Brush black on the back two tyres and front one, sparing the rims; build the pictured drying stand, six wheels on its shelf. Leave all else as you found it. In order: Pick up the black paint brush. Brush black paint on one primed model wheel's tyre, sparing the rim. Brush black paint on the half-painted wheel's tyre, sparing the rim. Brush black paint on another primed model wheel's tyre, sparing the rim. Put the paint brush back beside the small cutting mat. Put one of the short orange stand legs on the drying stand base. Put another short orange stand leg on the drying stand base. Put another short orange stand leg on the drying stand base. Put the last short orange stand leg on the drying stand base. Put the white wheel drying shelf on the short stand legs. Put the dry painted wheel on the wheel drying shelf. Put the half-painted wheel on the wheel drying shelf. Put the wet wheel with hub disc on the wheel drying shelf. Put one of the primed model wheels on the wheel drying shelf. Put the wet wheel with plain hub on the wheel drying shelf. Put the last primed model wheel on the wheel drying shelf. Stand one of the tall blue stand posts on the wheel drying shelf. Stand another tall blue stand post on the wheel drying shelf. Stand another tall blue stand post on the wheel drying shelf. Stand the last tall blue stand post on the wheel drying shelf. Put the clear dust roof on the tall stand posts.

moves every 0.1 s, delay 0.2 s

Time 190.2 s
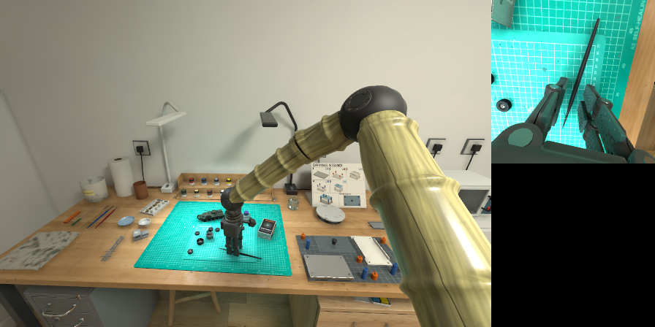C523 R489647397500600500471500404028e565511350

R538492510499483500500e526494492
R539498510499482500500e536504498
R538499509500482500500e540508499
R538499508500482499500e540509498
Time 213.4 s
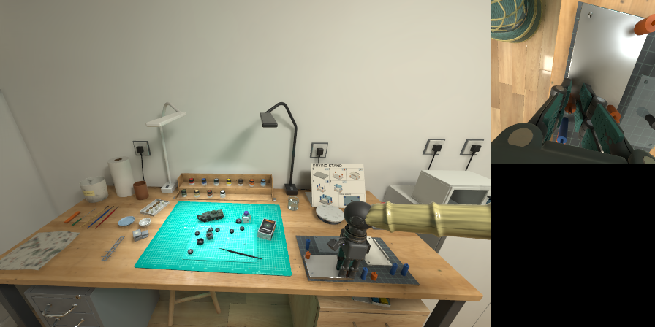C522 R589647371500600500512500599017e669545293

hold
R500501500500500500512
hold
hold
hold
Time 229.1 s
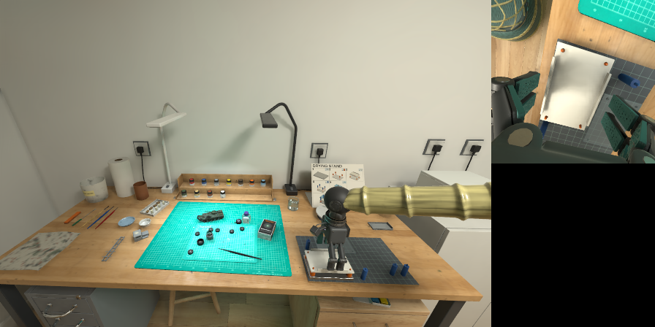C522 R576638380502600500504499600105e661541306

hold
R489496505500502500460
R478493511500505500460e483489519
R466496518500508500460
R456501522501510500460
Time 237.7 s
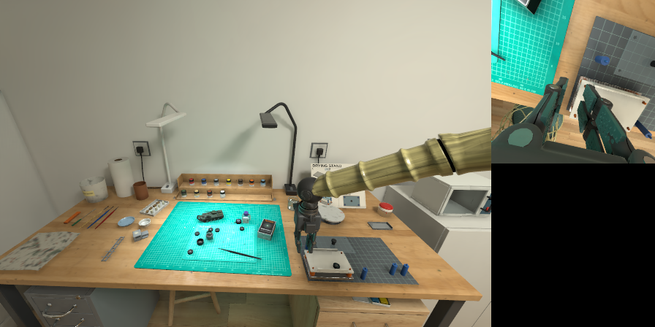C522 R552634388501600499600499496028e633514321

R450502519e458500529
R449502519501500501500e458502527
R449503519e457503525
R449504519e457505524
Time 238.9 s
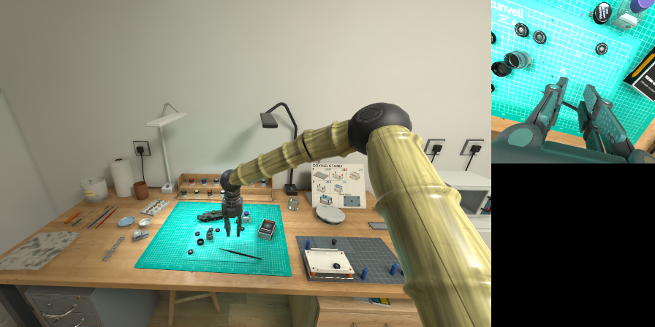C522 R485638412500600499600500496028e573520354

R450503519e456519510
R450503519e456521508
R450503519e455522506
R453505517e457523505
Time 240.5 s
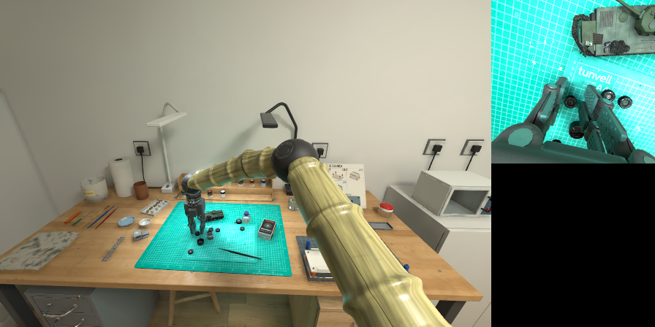C522 R446650428500600500600500496031e533542363

hold
R500500500500500500469
R500500500
hold
hold
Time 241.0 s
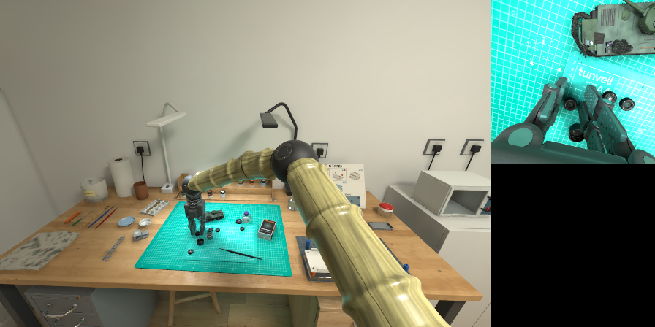C522 R446651428500600500600500496029e532543363

R500497499
R500485500e506495499
R502473499
R515469494
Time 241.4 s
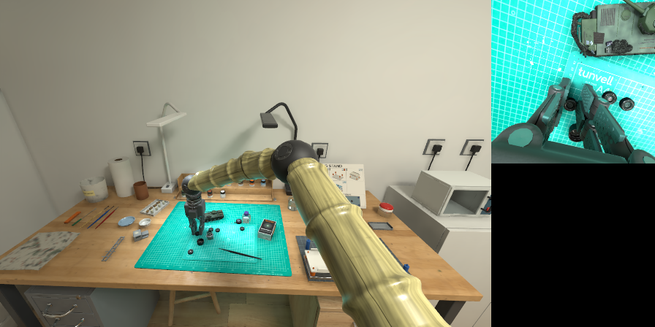C522 R446651428500600500600500496021e533542363

R529473488
R541484484
R549495482e546479494
R551500480e549483494
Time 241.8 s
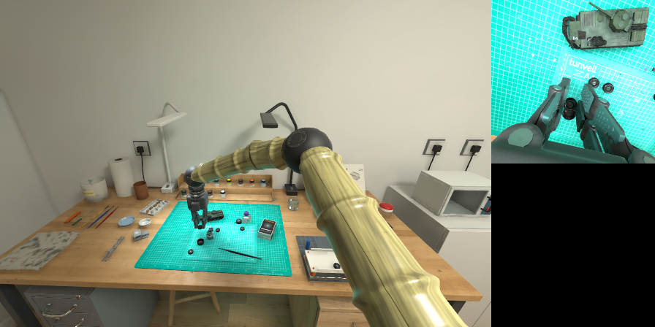C522 R452639425500600501600500496021e541533361

R551500479e546483491
R551499479e545483489
R551499479e545485488
R552500480e544487487
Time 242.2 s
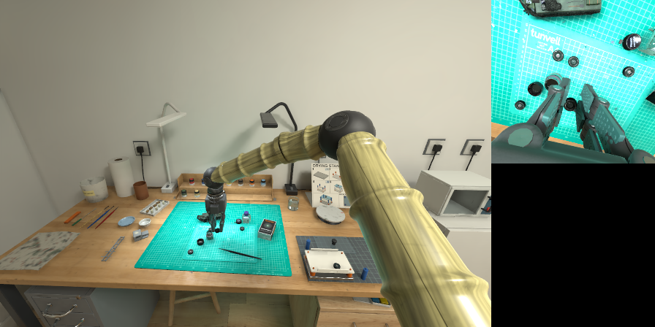C522 R473637416499600501600501496021e561523357

R552500480e544489485
R551500480e544490483
R550499479e543491482
R551499479e543493480
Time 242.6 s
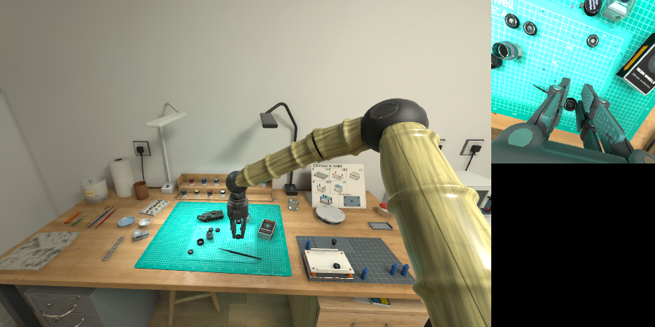C522 R496637407499600501600501497021e582517351

R552499480499501499500e544494478
R551500480e544496477
R551500480e544497476
R551500479e544499473
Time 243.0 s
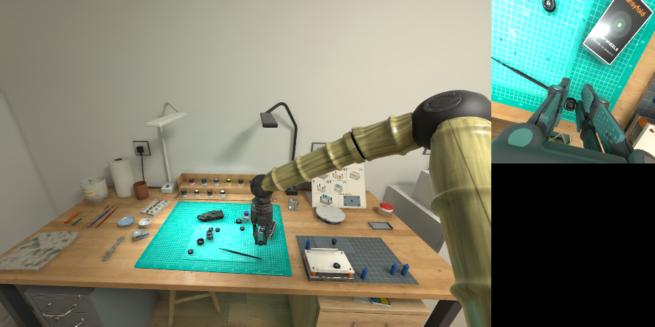C522 R519637398499600501600501496021e601513342

R550499479e543501471
R551499480e544503469
R551499480e544505467
R551500479e543507465
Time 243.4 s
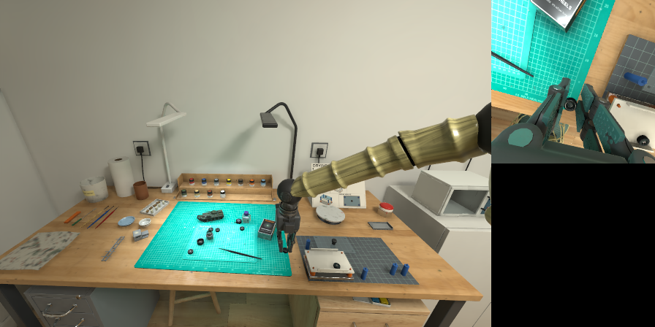C522 R541637389499600501600501496021e622513329

R549500480e542509464
R540499484
R530499488499500499500
R516500494
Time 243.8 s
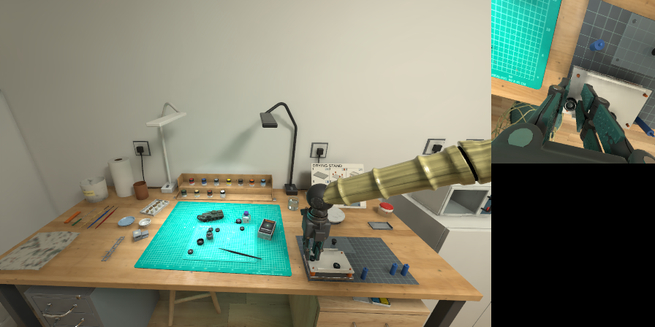C522 R563637381499600501600501496021e641517314

R505500499
hold
hold
R500508499
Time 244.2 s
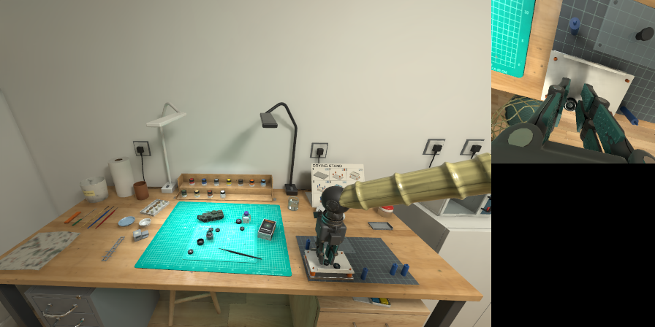C522 R571637377500600500600500496021e648518307

R500515499
R500511500
Re503504500
hold
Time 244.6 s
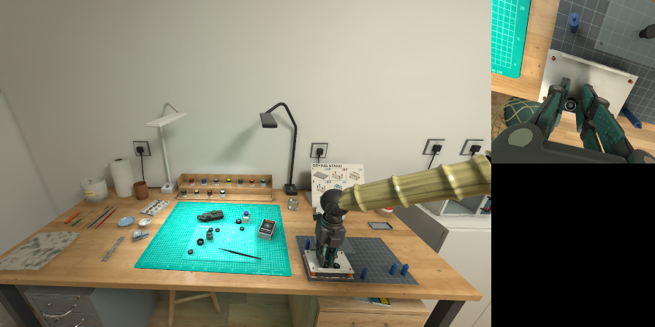C522 R572640377500600500600500496021e647519309

hold
R500500500500500500510
R500500500500500500507
hold
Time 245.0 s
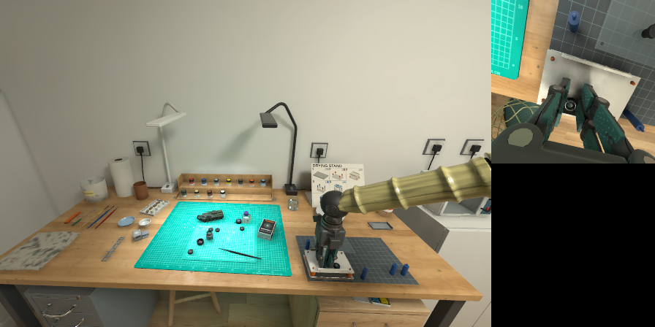C522 R572641377500600500600500496021e647520309

R499500500
hold
hold
hold
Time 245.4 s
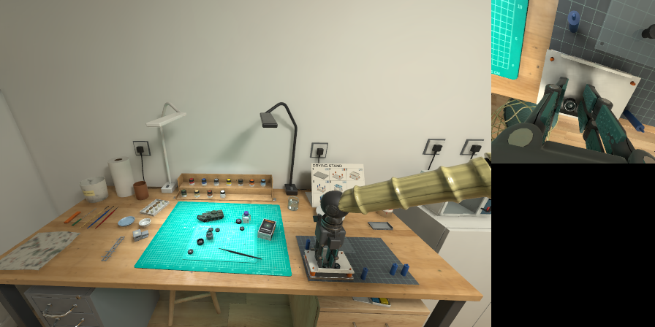C522 R572641377500600500600500496028e647520309

R498487501
R495476504
R481480513500499500500e486490509
R468492522e472491527
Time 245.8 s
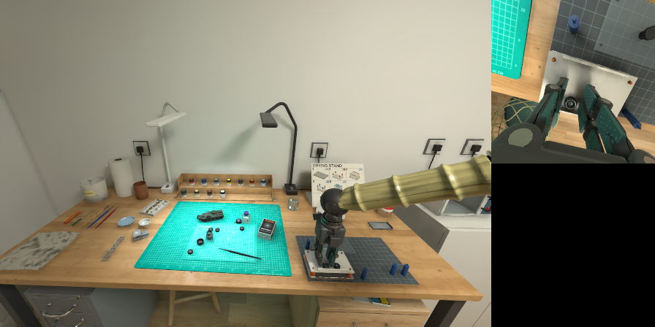C522 R571638378500600500600500496028e647519308

R460502529500499500500e463492536
R459504530500498500500e461496538
R459505528e461499536
R459505529501499500500e461501533
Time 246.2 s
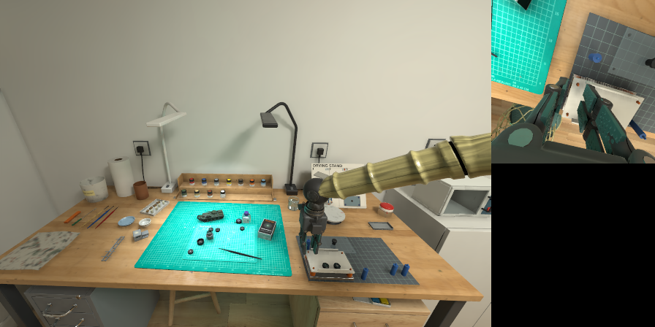C522 R557635388500600500600500498028e636515318

R458506530501499501500e462504531
R458506530501498501500e462506530
R459505529e462507528
R459505529501499500500e462509527
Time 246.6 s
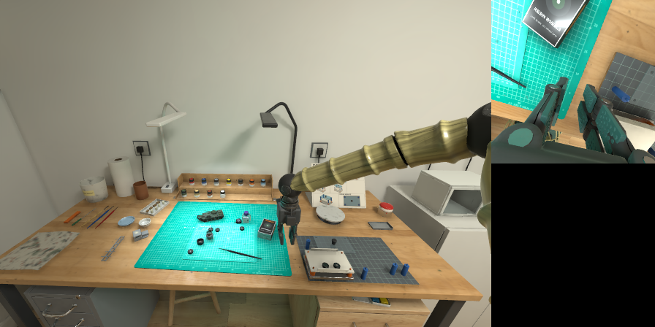C522 R539637401500600499600500500028e618515333

R459505529501498500500
R460506529
R459506529501499501500
R459506529501499501500e464517521
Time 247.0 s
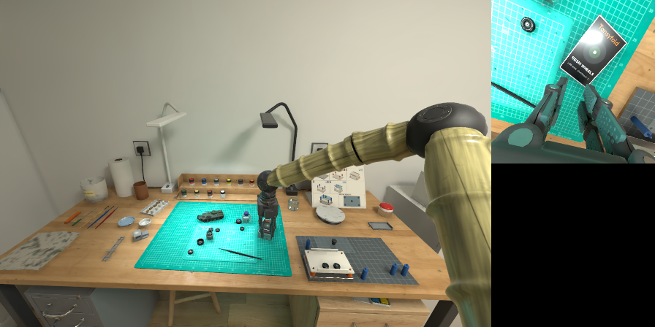C522 R521639413501600500600499502028e601519346

R459505529501498501500e464519520
R462506528e464518517
R472509521e472515513
R482510512501499500500e482512509
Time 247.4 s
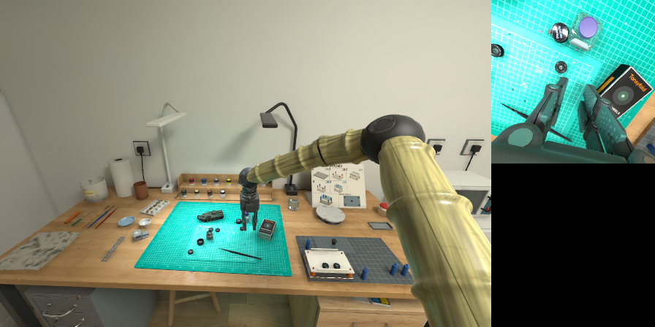C522 R503642426500600499600500504028e583526355

R493506505
hold
R500500500
R500500500
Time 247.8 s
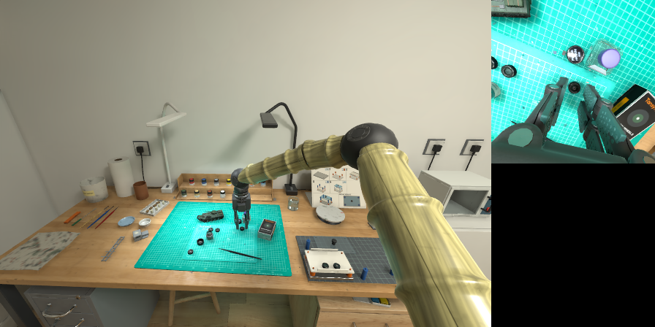C522 R497645431500600500600500505028e574532359

R500501501500500500503
R500506502
R500511503
R500513503
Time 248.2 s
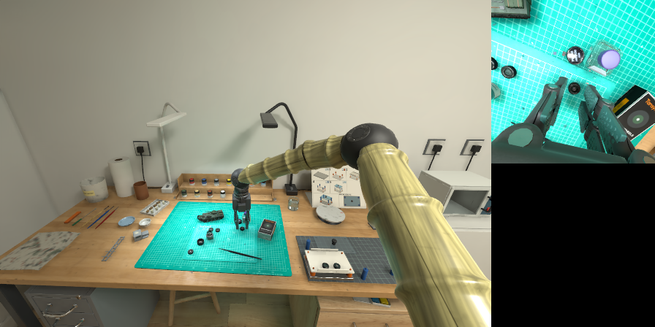C522 R497646431500600500600500505031e574532360

R501511502
R501506500
hold
hold
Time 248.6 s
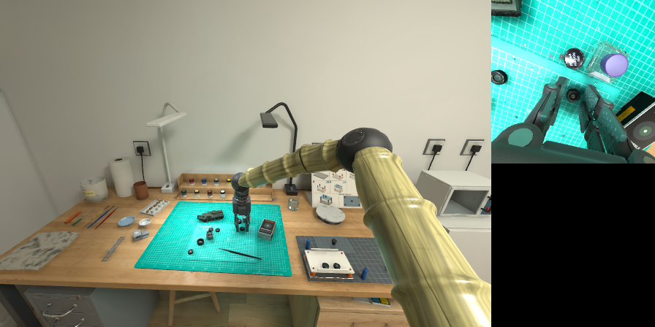C522 R497651432500600500600500505031e573535361

hold
R500500500500500500469
hold
hold
hold
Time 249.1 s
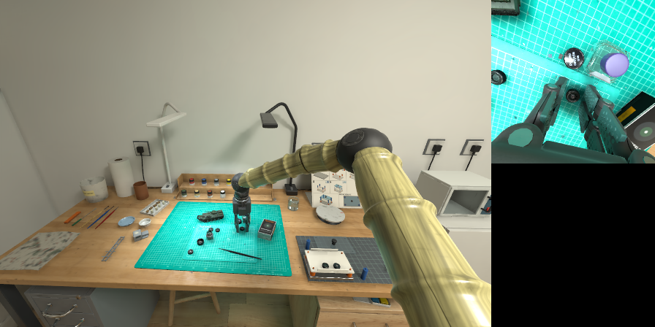C522 R497651432500600500600500505027e573535361

hold
hold
R500492499
R501478498e507489494
R511473493500501500500e517484490
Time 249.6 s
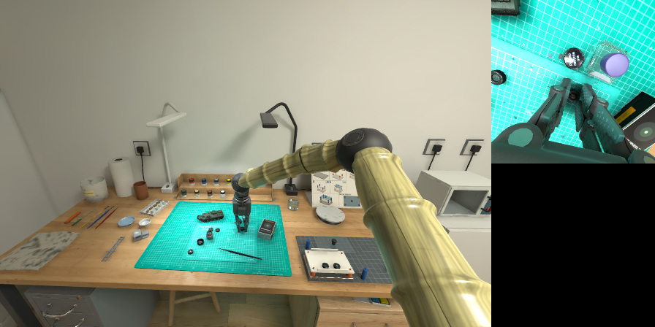C522 R497651432500600500600500505019e573535361

R528478484e530480485
R541486476500501500500e540479481
R546491473500502500500e544482479
R546493472e544486479
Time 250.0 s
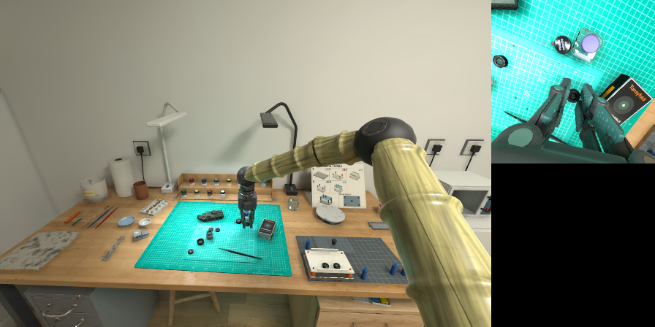C522 R505641427500600501600500504019e581528357

R546494472499501500500
R547495472499501500500
R547495472499502500500e542492474
R546494472e543494472
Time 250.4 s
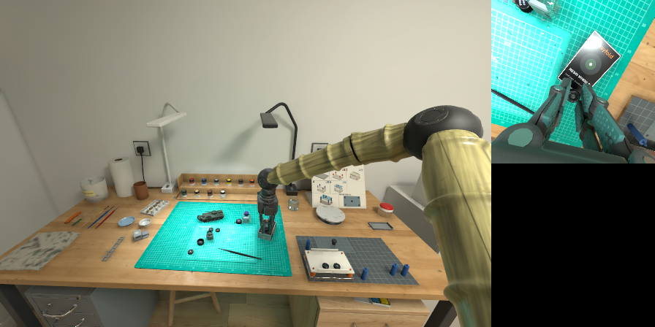C522 R523639417499600501600501502019e601521347

R547494472499501499500e542496471
R547494472499502499500e541497469
R546495472e541499467
R546495472499501499500e541502465
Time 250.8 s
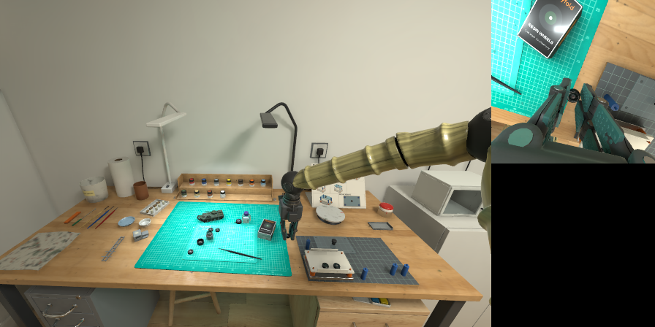C522 R544636405499600501600501500019e620517334

R547495472499502499500e541504462
R547494472e541507460
R546494472499501499500e541510458
R538501477499501499500
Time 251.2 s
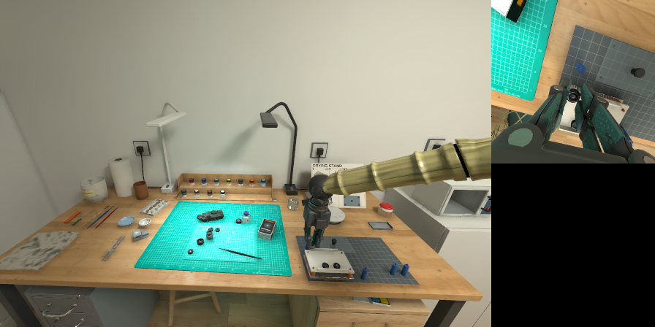C522 R567633391499600501600501497019e639518317

R524512486
R510514494
R503507498
R501501499
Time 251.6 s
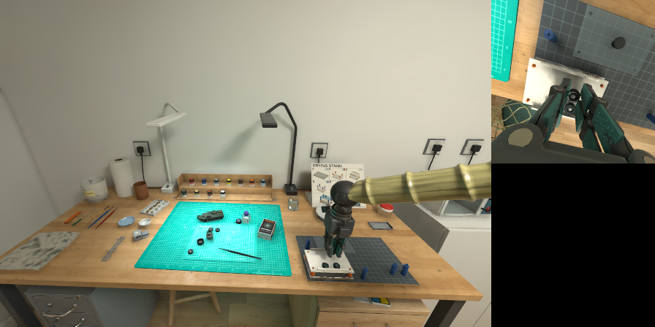C522 R581636383499600500600501496019e653523304

hold
hold
R500508501
R500514501e500507507
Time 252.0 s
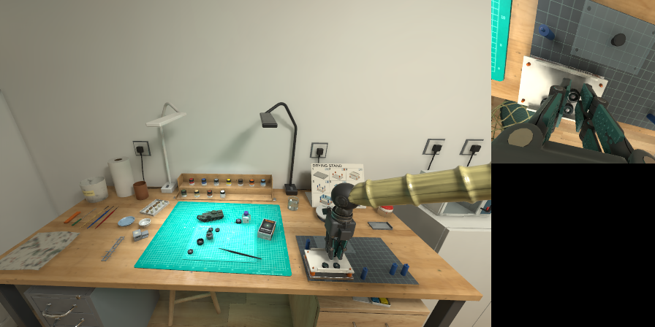C522 R582637382500600500600500496019e653523304

R500511500
hold
hold
hold
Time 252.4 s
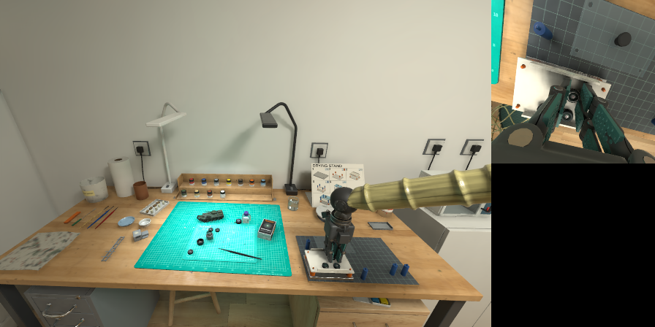C522 R582641383500600500600500496019e653525306

R500501500500501500510
R500501500500501500507
hold
hold
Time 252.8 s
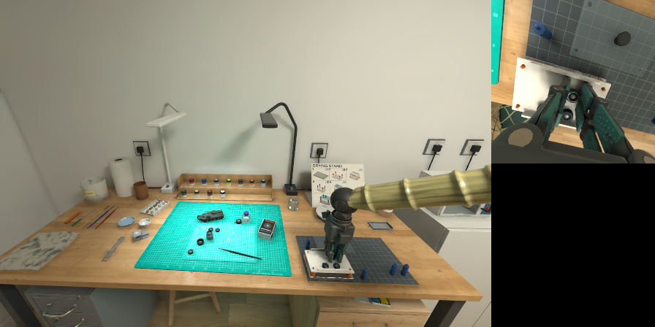C522 R582641383500600500600500496020e653525306

hold
hold
R498485500
R494472501
R478474502e488486505
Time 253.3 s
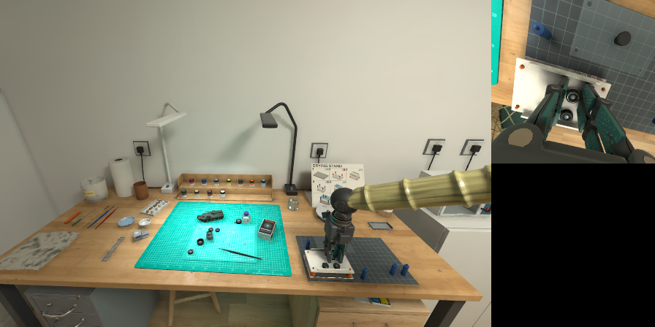C522 R582641382500600500600500495026e653525305

R460486504e475484520
R450497506e465483531
R447503506e461485535
R446505506e458488535
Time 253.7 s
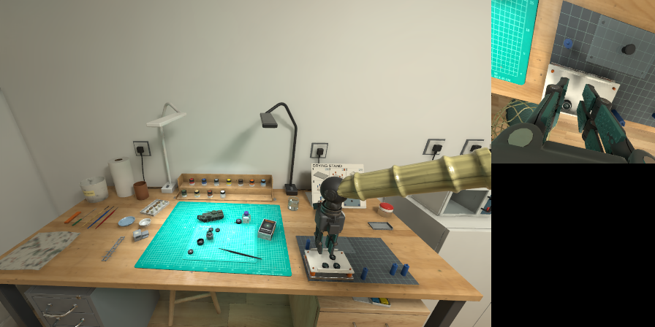C522 R570632384500600500600500495026e648519308

R445506506e457491534
R445507506e457493532
R445506506e456495530
R446506506e456497528
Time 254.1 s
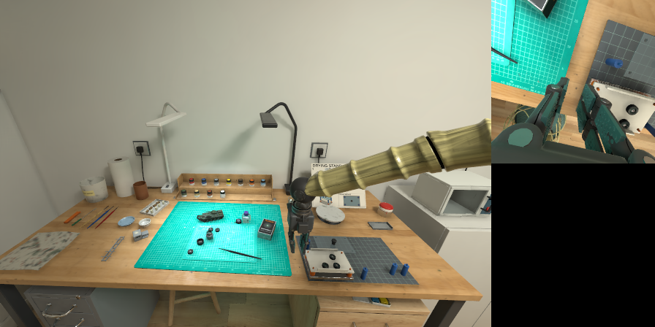C522 R546634387501600500600499495026e629513323

R445506506e455498527
R445506506e455500525
R445506506e455502523
R446506506e454504521
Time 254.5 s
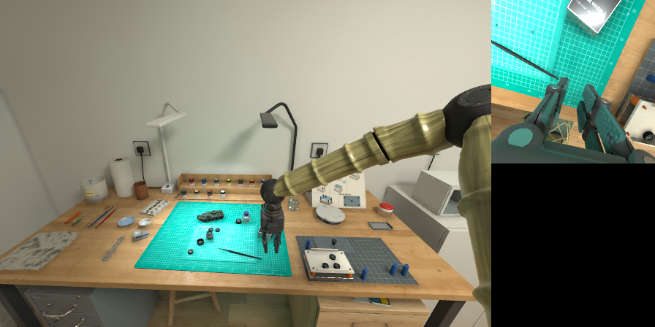C522 R522637389501600500600499495026e608511337

R446506506e454505519
R446506506e454507518
R446506506e454508516
R446506506e454510515
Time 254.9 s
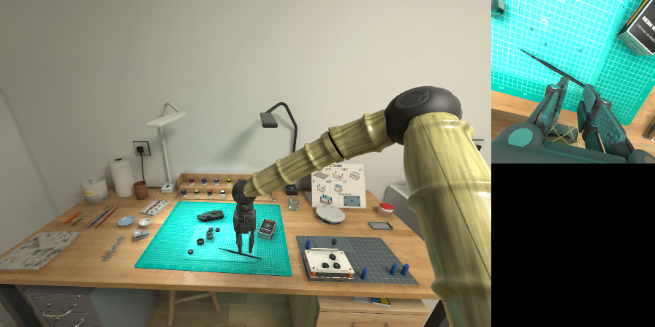C522 R498639392500600500600500495026e587512346

R445506506e455511513
R445506507e454512511
R446506507e455514510
R446506506e455515508
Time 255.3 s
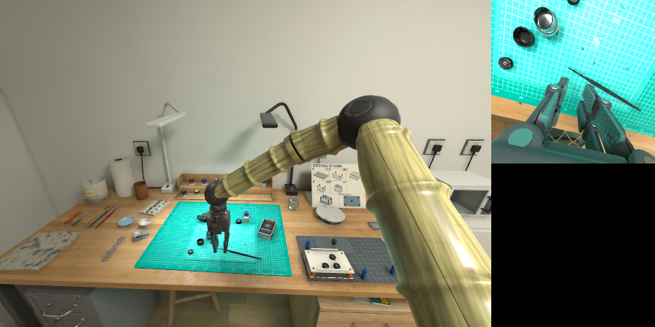C522 R473642394500600499600500495026e566516353

R448506506501499501500e456515506
R456505505e464514504
R468503504e474510502
R484502502e486506501
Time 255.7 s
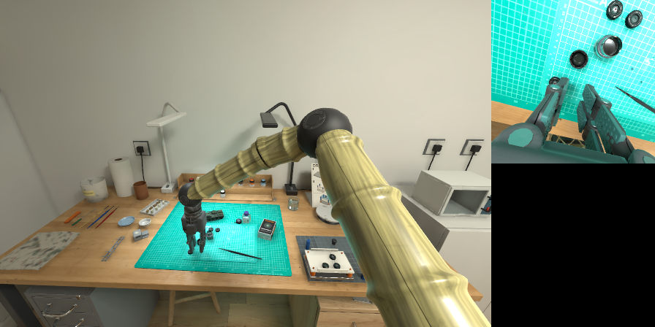C522 R450644397500600499600500496026e546523356

R495500501e497502501
hold
hold
R500506500500500500505
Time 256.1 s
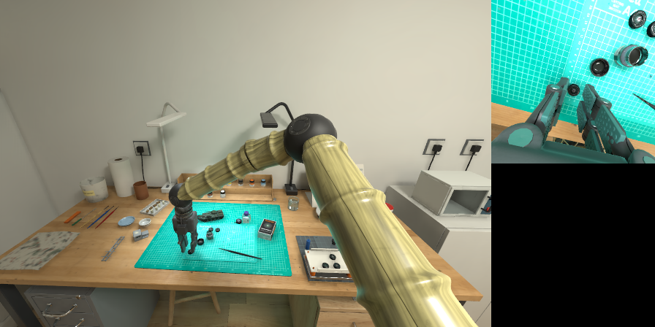C522 R444645398500600500600500496026e538526357

R501512500
R501514501
R500511500
R500506499
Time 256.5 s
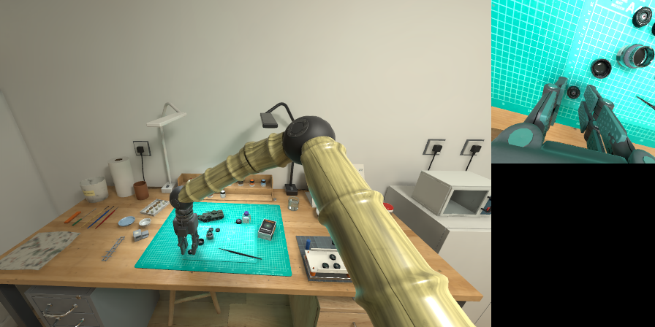C522 R444649398500600500600500496031e538527358

hold
R500500500
hold
R500500500501500500469
hold
